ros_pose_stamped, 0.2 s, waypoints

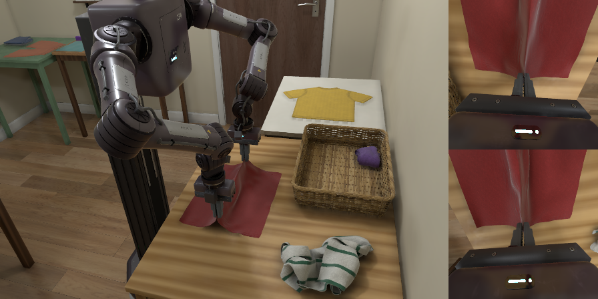R 301 -227 62, 0 1 -100, 100 -2 0, 3. L 308 75 62, 0 -1 -100, -100 2 0, 2. Base. Camera 621 -984 820, -29 79 -54, 95 30 -8
right_pose: {position: {x: 0.3012, y: -0.2266, z: 0.0617}, orientation: {x: -0.715, y: -0.699, z: -0.004, w: 0.003}}
right_gripper: {position: 0.0033}
left_pose: {position: {x: 0.3079, y: 0.0752, z: 0.0625}, orientation: {x: 0.700, y: -0.714, z: 0.003, w: 0.001}}
left_gripper: {position: 0.0020}
base: {forward: 0.0000, left: 0.0000, turn_left: 0.000}

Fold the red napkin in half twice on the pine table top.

right_pose: {position: {x: 0.3132, y: -0.2184, z: 0.0980}, orientation: {x: -0.718, y: -0.696, z: -0.015, w: 0.012}}
right_gripper: {position: 0.0000}
left_pose: {position: {x: 0.3241, y: 0.0839, z: 0.0991}, orientation: {x: 0.694, y: -0.720, z: 0.011, w: 0.012}}
left_gripper: {position: 0.0000}
